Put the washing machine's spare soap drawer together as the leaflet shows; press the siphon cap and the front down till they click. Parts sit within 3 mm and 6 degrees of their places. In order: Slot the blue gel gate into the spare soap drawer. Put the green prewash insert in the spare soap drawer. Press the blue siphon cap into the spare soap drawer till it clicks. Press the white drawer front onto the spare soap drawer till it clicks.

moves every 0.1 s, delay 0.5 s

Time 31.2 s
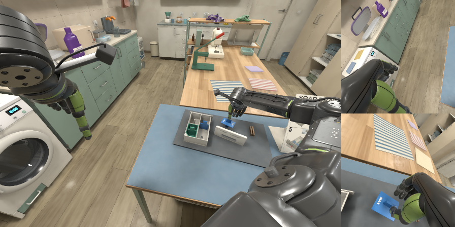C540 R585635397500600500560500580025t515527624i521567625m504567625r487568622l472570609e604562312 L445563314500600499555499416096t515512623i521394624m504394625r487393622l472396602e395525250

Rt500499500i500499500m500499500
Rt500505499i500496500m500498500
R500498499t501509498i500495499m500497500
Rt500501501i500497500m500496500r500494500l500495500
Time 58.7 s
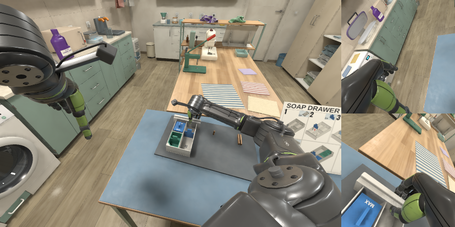C540 R529642398497600500525501597017t515528624i522561625m504561624r488560621l473559609e582590324 L445562315500600499555500416096t515512623i521394624m504394625r487393622l472396602e395525251

Rt500499500i500501500m500501500r500501500l500501500
Rt500497500i500503500m500503500r500503500l500503500
Rt500495500i500505500m500505500r500505500l499505500
R499498498t499494500i500507500m500508500r500508500l499513500
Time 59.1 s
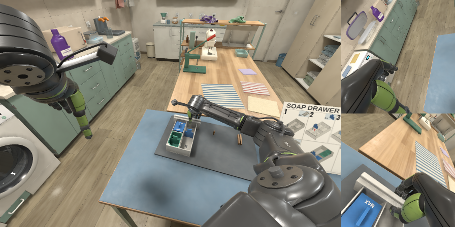C540 R529642398497600500525501597017t516528624i522561625m504561625r488560621l473559609e582590324 L445562315500600499555499416096t515512623i521394624m504394625r487393622l472396602e395525251

Rt500498500m500506500l500511500
Ri499504500r500505500
R500496499t500501500
R500485499
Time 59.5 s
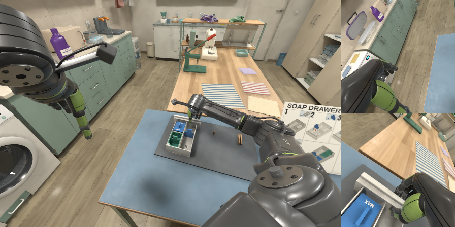C540 R529642397497600499525501597021t516526625i522563625m504563625r488562621l473560609e583589323 L445562314500600499555499416096t515512623i521394624m504394625r487393622l472396602e395525250

R500472498
R501457492
R502447485500500499500t500494500i500506500m500506500r500506500l500506500
R503447477500500498500t500491500i500509500m500509500r500509501l500509500
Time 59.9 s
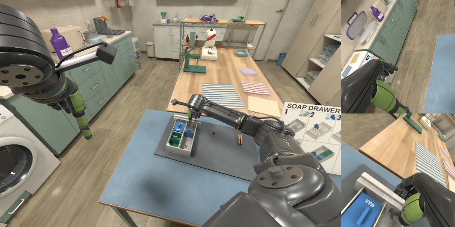C540 R529642397497600499525501597032t515522624i522570625m504570625r488570621l473572610e583589323 L445562314500600499555499416096t515512623i521394624m504394625r487393622l472396602e395525250

R504454472
R504467477500500499500t500496500r500504500
R503480485
R501490493
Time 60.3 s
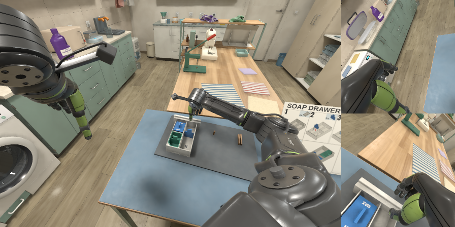C540 R529631396497600500525501597032t515523625i521570625m504570625r488571621l473573609e585586323 L445562314500600499555499416096t515512623i521394624m504394625r487393622l472396602e395525250

hold
hold
hold
hold
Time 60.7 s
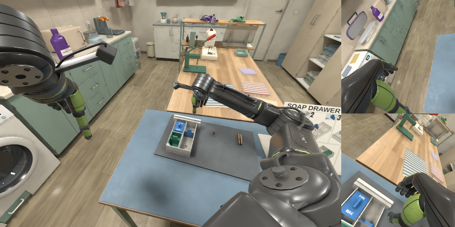C540 R531612386500600500525500597049t515514625i521579625m504579625r488579622l473581610e590578323 L445562314500600499555499416096t515512623i521394624m504394625r487393622l472396602e395525250

hold
hold
hold
hold
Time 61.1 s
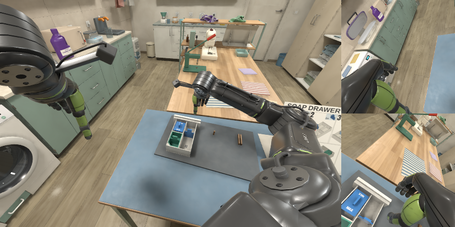C540 R531610385500600500525500597050t515514625i521579625m504579625r488580621l473582610e590577323 L445562314500600499555499416096t515512623i521394624m504394625r487393622l472396602e395525250

hold
hold
hold
hold
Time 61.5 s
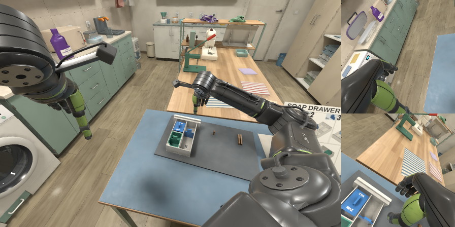C540 R531610385500600500525500597050t515514625i521579625m504579625r488580621l473582609e590577323 L445562314500600499555499416096t515512623i521394624m504394625r487393622l472396602e395525250

hold
hold
hold
hold
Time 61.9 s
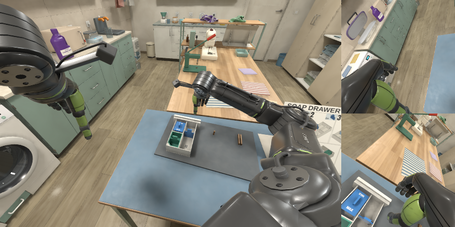C540 R531610385500600500525500597050t515514625i521579625m504579625r488580621l473582609e590577323 L445562314500600499555499416096t515512623i521394624m504394625r487393622l472396602e395525250

done
